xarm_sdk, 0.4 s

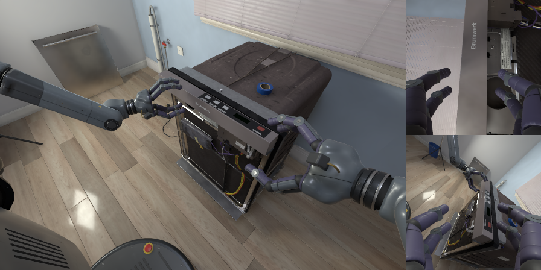R 554 -69 939, 11 90 -42, 79 17 58, 101, tips 22 -60 175, 22 60 176, -22 61 176, -22 -60 176. L 625 375 822, 90 -43 2, 0 -3 -100, 98, tips 22 60 176, 22 -57 176, -22 -57 176, -22 60 175. Camera 261 -153 1286, 46 48 -75, 72 -70 -1
right.set_servo_cartesian([554.0, -68.5, 939.3, 125.8, -44.0, 146.2])
right.set_gripper_position(567)
right.move_thumb(22.0, -60.2, 175.5)
right.move_index(22.1, 60.0, 175.7)
right.move_middle(-22.1, 61.3, 175.5)
right.move_ring(-22.1, -60.2, 175.6)
left.set_servo_cartesian([624.6, 374.8, 821.7, -89.1, -1.7, -115.4])
left.set_gripper_position(550)
left.move_thumb(22.4, 60.0, 175.6)
left.move_index(22.1, -57.1, 175.6)
left.move_middle(-22.1, -57.4, 175.9)
left.move_ring(-22.1, 59.6, 175.4)

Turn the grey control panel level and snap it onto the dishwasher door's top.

right.set_servo_cartesian([553.8, -68.6, 939.6, 125.8, -44.0, 146.2])
right.set_gripper_position(568)
right.move_thumb(22.0, -60.3, 175.3)
right.move_index(22.1, 60.3, 175.7)
right.move_middle(-22.1, 61.7, 175.8)
right.move_ring(-22.1, -61.0, 175.2)
left.set_servo_cartesian([563.3, 403.8, 820.8, -88.9, -1.7, -115.4])
left.move_thumb(22.1, 58.7, 176.2)
left.move_index(22.1, -57.8, 175.6)
left.move_middle(-22.1, -57.9, 175.8)
left.move_ring(-22.1, 57.7, 176.3)
